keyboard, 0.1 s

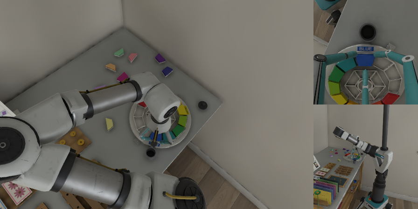R 54 771 255, 0 100 0, -75 1 67, 51, tips 0 -30 200, 24 15 199, -32 17 200. Base. Camera 818, 7 88 46, 100 -7 0

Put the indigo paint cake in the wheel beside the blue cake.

> d4 r4 w22 e4 z7 middle 2 -1 -1
